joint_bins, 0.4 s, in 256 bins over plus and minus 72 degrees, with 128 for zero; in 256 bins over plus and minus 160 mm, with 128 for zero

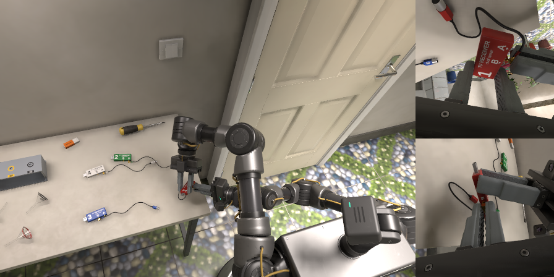R joints 46 -15 -75 101 2 -69 149, 438 296 68, 60 71 -38, 45 9 89, 5. L joints 113 -16 131 85 70 72 -15, 444 343 70, -71 22 -67, -59 -72 38, 29. Torso joints 572. Camera -24 539 1192, 49 -26 -83, -31 -95 11

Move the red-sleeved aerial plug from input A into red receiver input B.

128 127 128 126 128 130 128 0 128 128 128 128 128 128 128 0 128
